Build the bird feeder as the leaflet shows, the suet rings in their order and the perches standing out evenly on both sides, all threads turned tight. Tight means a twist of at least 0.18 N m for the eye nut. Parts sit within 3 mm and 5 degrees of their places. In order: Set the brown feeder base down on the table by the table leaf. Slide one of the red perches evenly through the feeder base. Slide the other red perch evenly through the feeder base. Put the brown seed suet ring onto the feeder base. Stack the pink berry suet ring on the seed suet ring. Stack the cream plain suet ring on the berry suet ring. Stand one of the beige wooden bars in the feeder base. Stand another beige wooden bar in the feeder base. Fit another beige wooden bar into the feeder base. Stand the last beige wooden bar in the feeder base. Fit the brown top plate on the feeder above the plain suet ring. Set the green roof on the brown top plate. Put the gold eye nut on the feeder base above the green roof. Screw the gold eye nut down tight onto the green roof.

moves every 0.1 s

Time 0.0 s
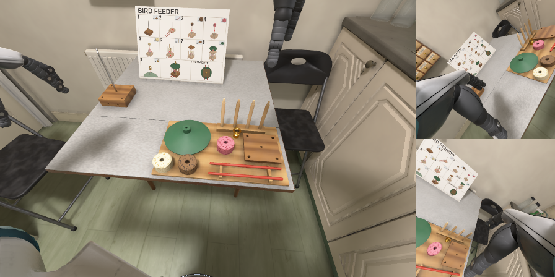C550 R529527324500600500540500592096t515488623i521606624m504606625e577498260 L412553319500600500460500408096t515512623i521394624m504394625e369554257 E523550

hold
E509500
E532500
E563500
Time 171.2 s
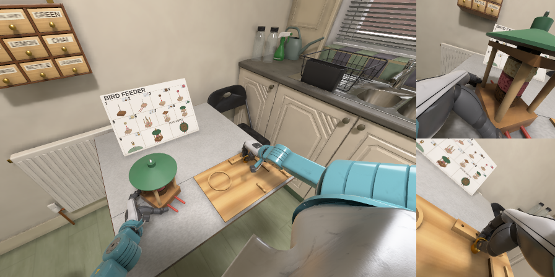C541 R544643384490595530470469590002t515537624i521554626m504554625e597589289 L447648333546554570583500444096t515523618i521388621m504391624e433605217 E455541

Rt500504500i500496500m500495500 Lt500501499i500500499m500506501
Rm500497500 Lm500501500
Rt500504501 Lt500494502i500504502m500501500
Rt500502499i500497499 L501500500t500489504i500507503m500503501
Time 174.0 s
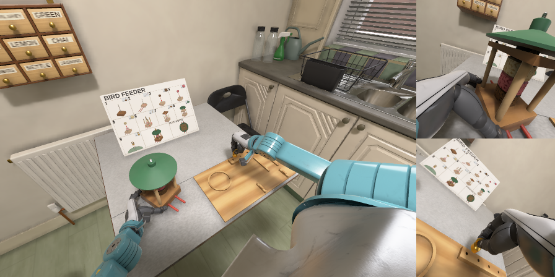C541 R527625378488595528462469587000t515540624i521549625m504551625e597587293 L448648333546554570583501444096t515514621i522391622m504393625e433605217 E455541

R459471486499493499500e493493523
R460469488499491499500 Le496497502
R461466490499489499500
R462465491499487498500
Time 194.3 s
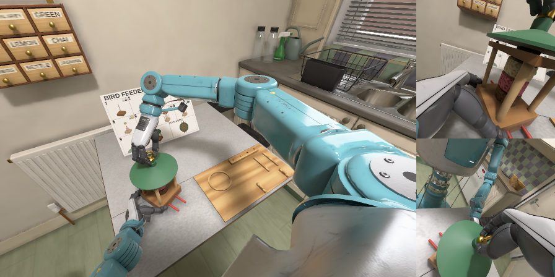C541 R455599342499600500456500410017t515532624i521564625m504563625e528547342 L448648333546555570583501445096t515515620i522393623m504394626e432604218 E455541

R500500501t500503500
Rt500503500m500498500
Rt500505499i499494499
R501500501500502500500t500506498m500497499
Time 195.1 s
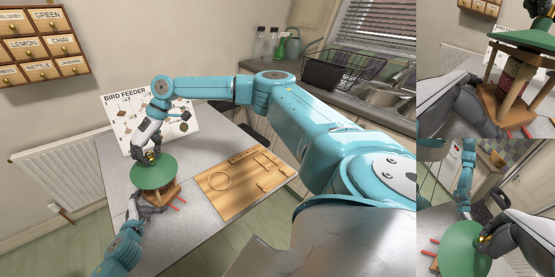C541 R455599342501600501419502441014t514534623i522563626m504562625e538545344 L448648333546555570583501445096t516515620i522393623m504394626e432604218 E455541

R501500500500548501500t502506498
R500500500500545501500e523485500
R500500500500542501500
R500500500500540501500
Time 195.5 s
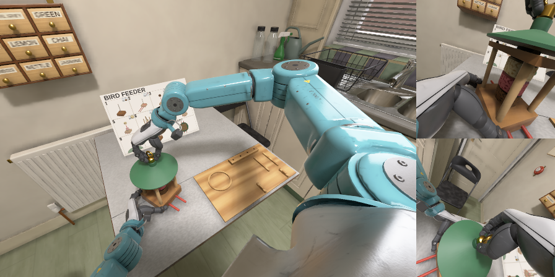C541 R455599342501600501400501501014t515533623i522562626m504562625e549540344 L448647333546555570583501445096t515515620i522393623m504394626e432604218 E455541

R499500499500541501500e502500500
R499500499500542501500
R498500500500545501500
R498500500500550500500
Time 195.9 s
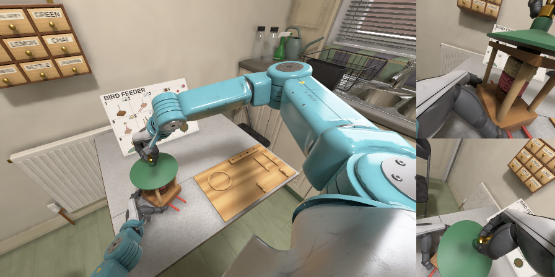C541 R454599342501600500421501561014t514533623i522561625m504562625e546541344 L448647333546555570583501445096t515515620i522393623m504394626e432604218 E455541

R498500500501554500500e457502498
R497500501501555500500
R498500501501555501500t503508498e450504492
R498500501500556500500e449502488
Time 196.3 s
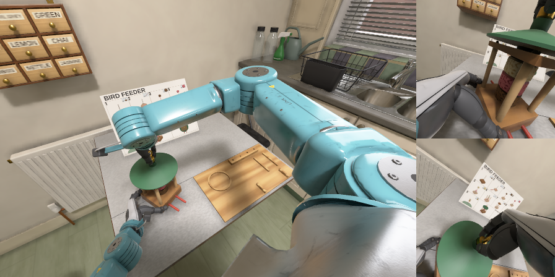C541 R454600342500600500490500599014t514532623i522560625m504561624e527543342 L448648333546555570583501444096t516515620i522393623m504394626e432604218 E455541

R498500500500547500500t502505499i499497499m500499500e456494487
R499500500500529499500t500501500i499500500m500501500e473491491
R500500500500513499500t500499500i500501500
R500500500500502500500t500498500i501502500m500501500e495492498
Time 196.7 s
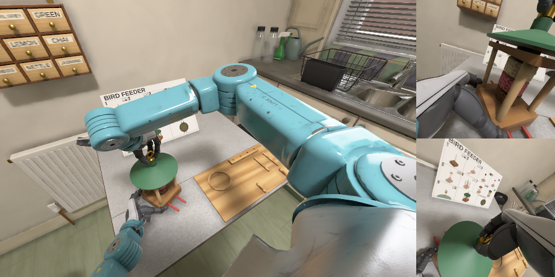C541 R453599342500600501527499596016t514531624i522561625m504563625e515541339 L448648333546555570583501444096t515515620i522393623m505394626e432604218 E455541

R500500500500487500500t500498500i501503500m500502500e509489503
R501500500500466500500i500502500
R501500499499451499500
R502500499499446499500
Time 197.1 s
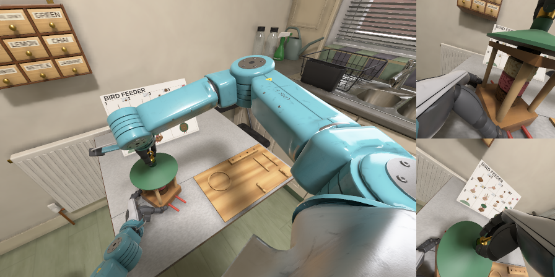C541 R454600342501600500475500597020t514529624i522564625m504565625e525537342 L448648333546555570583501444096t515515620i522393623m505394626e432604218 E455541

R502500500499445500500
R502500500500444500500t500501500
R502500500500447501500t501500500i500502500e540498501
R501500500499452500500
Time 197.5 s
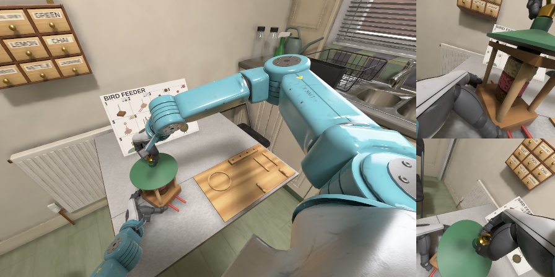C541 R454600342501600501414501550020t514529624i522565625m504565625e544538344 L448648333546555570583501444096t515515620i522393623m505394626e432604218 E455541

R501500501499457500500
R501500502499460501500m500501500
R501499502499462501500
R500499502499463500500
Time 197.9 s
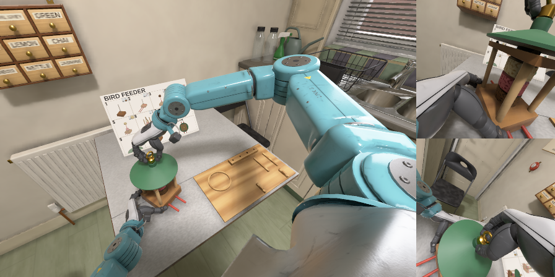C541 R455600342501600501400501494022t515529624i522566625m504565625e549537343 L448648333546555570583501444096t515515620i522393623m505394626e432604218 E455541

R499500502500461500500e489517501
R499500501500458500500e484528500
R501500501500455500500
R501501501500450500500
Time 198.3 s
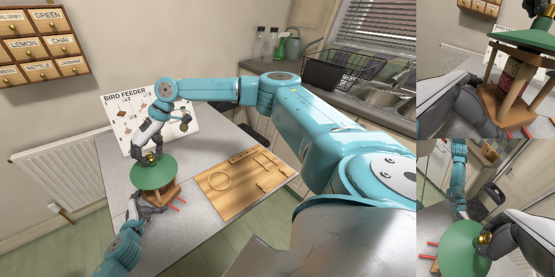C541 R455600343500600501423501436022t515529624i522567626m504565625e542546344 L448648333546555570583501444096t515515620i522393623m505394626e432604218 E455541

R499500501500452500500t500502501i499499500m500497501
R499500501499467500500t500503501m500501501
R500500501500484499500t501500500m501500500
R500501500501497499500t501504499i500495499m501498499
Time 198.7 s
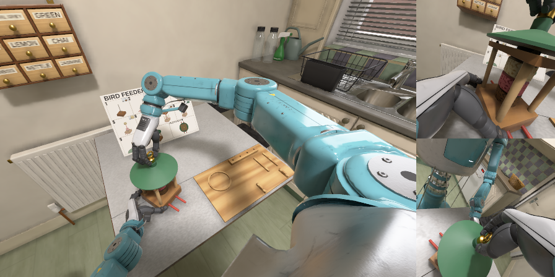C541 R455600343500600500455500411020t515531624i521566626m504565625e528549342 L448648333546555570583501444096t515515620i522393623m505394626e432604218 E455541

R500500500501509500500t501508497i500492498m500495498
R501501500501530500500t501510497i500491498m500495499
R501500500501546500500
R500500500500549500500e543490503
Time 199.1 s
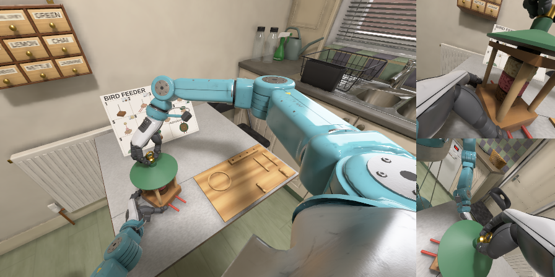C541 R455600343501600501425501434014t515534623i522563625m504564625e539548343 L448648333546555570583501444096t515515620i522393623m505394626e432604218 E455541

R500500500500546501500
R500500500500544501500
R500500500500543501500
R499500500500542501500
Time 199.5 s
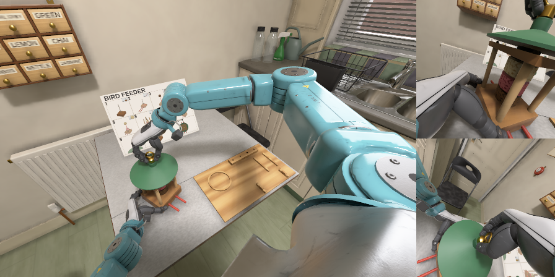C541 R455600342501600500400501501014t515534623i522563625m504563625e549543344 L448648333546555570583501444096t515515620i522393623m505394626e432604218 E455541

R499500500500541501500
R499500500500542501500
R498500500500545500500
R497500500501550500500
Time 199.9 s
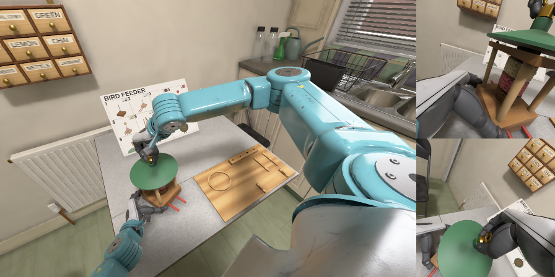C541 R454600342501600500421501561014t515533624i522562625m504563625e546544344 L448648333546555570583501444096t515515620i522393623m505394626e432604218 E455541

R497500501501554501500
R498500501501555501500e453504496
R498500501500556500500
R498500501500556500500e448502488
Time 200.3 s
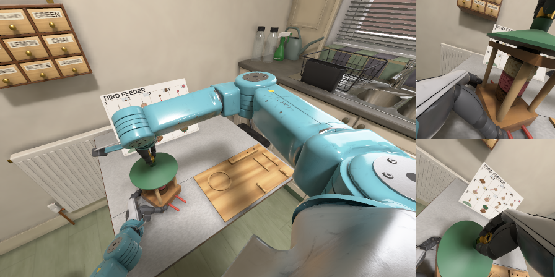C541 R454600342500600500490500600014t515533624i522561625m504562625e528546342 L448648333546555570583501444096t516515620i522393623m505394626e432604218 E455541

R498500501500547500500t501505499i499498499m500498499e457494488
R499500501501529499500t500501500i500501500m500499500
R499500500500512499500t500499500m500501500e486492495
R500500500500502500500t501499500i500502500m500502500
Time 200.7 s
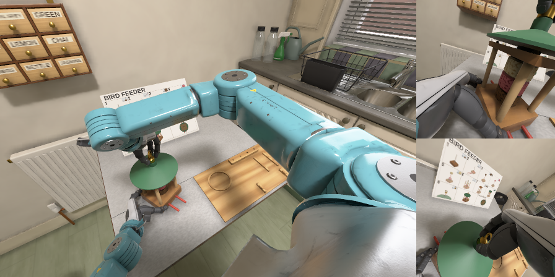C541 R453599342500600501526499596016t514531624i521562625m504563625e516544339 L448648333546555570583501444096t516515620i522393623m505394626e432604218 E455541

R500500500500488500500t501498500i500503500m500502500e508490503
R501500500499466499500
R501500499499451499500m500501500
R502500499499445500500
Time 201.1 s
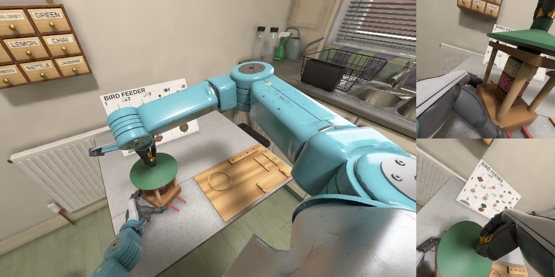C541 R453600342501600500475500597021t515529624i521565625m504565625e525541342 L448648333546555570583501444096t515515620i522393623m505394626e432604218 E455541

R502500499499444500500
R502500500500444500500
R502500500500447501500
R502500500499452500500t500499500i500501500e531496500
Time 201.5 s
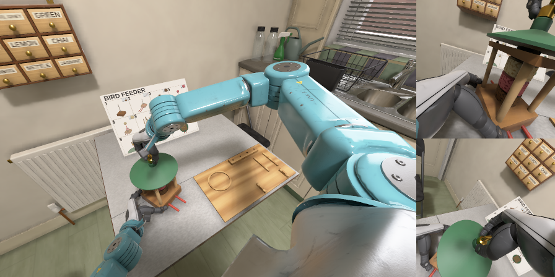C541 R454600342501600501413500550021t515529624i522565625m504566625e545541344 L448648333546555570583501444096t515515620i522393623m505394626e432604218 E455541

R501500501499456500500 Li496510503m501507501
R500500501499458500500
R501499502499461501500
R501499502499462501500
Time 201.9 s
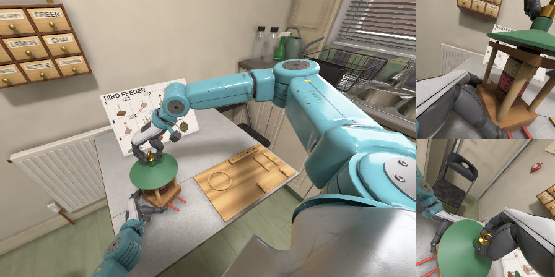C541 R455599342501600501400501492022t515529624i522566625m504566625e549540344 L448647333546555570583501444096t515515620i521392623m505394626e432604218 E455541

R500500502500459500500e488517500
R499500501500455500500
R500501501499452500500i500500501
R500501502500448500500
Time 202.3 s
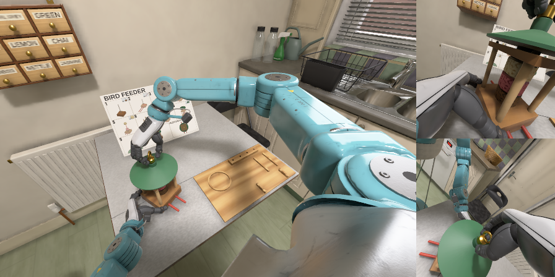C541 R455600343500600500427501432023t515529624i522567626m504566625e540547344 L448648333546555570583501444096t515515620i521392623m505394626e432604218 E455541

R499500501500456500500t500504500i499501500m500495500
R499500500500473500500m500499500
R500500500500487499500
Rt500500499i500496499m500499499
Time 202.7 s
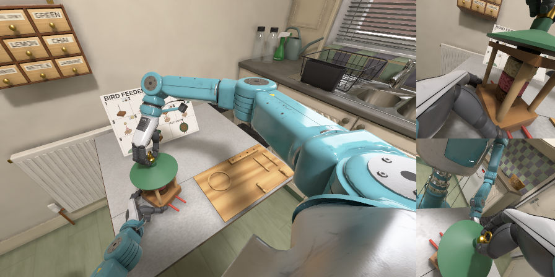C541 R455600343500600500456500410019t515532624i521568625m504564626e528549342 L448648333546555570583501444096t515515620i521392623m505394626e432604218 E455541

Rt501503499i500493499m500497499
Rt501507498i500492499m500495499
Rt501505499i500494499m500497499
R500500501501502500500t500506498i500494498m500497499
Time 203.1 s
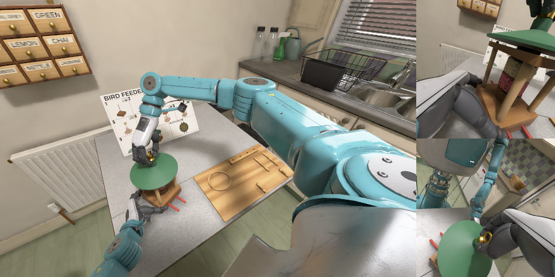C541 R455600343501600500456500410015t515533623i521564625m504562625e527549342 L448648333546555570583501444096t515515620i521392623m505394626e432604218 E455541

R501500501501504501500
R501500501501516501500t500507498i500493498m500497499
R501501501501536500500e536496506
R501500500500547500500
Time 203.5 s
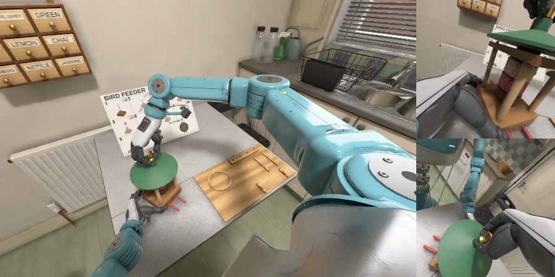C541 R455599343501600502427502431014t514534623i522564625m504562625e536548343 L448647333546555570583501444096t515515620i521392623m505394626e432604218 E455541

R501500500500548501500t502506499m501496499
R500500500500545501500
R500501500500543501500e521487500
R500501499500541501500
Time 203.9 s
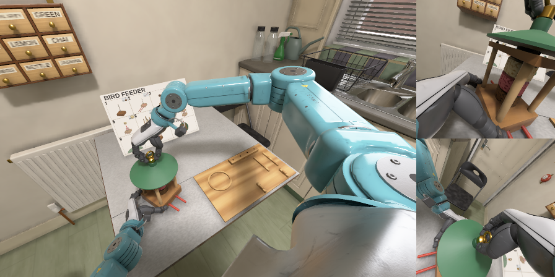C541 R455599342501600502401501489014t515533624i522564625m505562625e548543344 L448647333546555570583501445096t515515620i521392623m505394626e432604218 E455541

R500501499500540501500
R499501499500541501500e501502500
R499500499500542501500
R498500500500545502500
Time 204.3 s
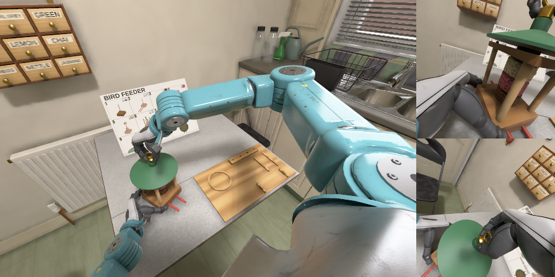C541 R455599342501600501413500548015t515533624i522563625m505562625e548543344 L448647333546555570583501445096t515515620i521392623m505394626e432604218 E455541

R497501500500550501500t502508498m500497499 Li498510503m500507501
R497500500500554501500
R497500500500555501500e451503495
R497500501500556501500
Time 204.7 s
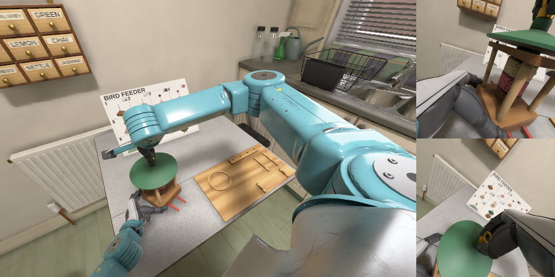C541 R454599342499600500473500596015t515532624i522563625m504561625e532545343 L448647333546555570583501445096t516515620i522392623m505394626e432604218 E455541

R497501501500555500500i499496499m500498499e447501487
R498501500500543499500t501504499i499498500m500499500e459494488
R499500500501525499500t501500500i501500500m501500500
R500501501500510500500t500499500i501501500m500501500e490493497
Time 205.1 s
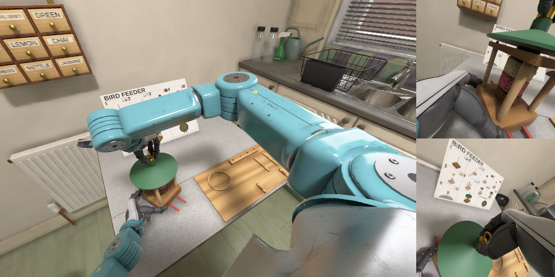C541 R454600342500600501525499597017t514531624i522563625m505562626e516545339 L448648333546555570583501444096t516515620i522392623m505394626e432604218 E455541

R499501501500501500500t501498500i500502500m500501500
R499500500500484500500m500502500e511490504
R500500499500462499500t500499500i500501500
R502500499500449499500i500499500
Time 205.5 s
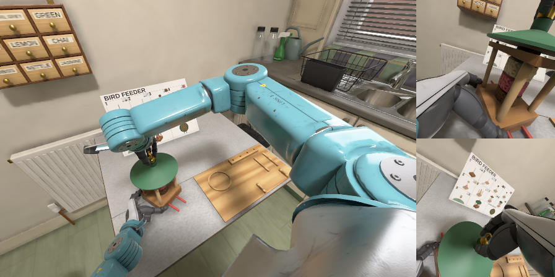C541 R453600342500600501489499599020t515529624i522565625m505564626e521541341 L448648333546555570583501445096t515515620i522392623m505394626e432604218 E455541

R503501499499445499500
R502500500499445500500t500499500i499500500m500502500
R502499500500445500500i500501500
R502499500500448500500
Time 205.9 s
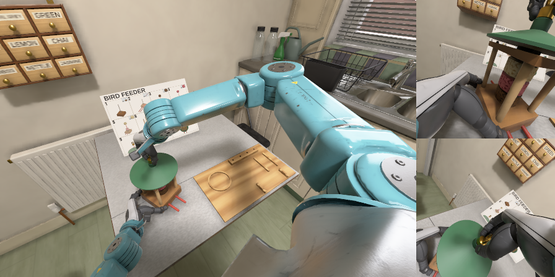C541 R454600342501600501427500569022t515529624i521565625m505566626e542541344 L448648333546555570583501445096t515515620i522392623m505394626e432604218 E455541

R501500501499453500500i500501500e526495499
R501500501499457500500
R501500502499459500500t500499500
R500500502499461500500
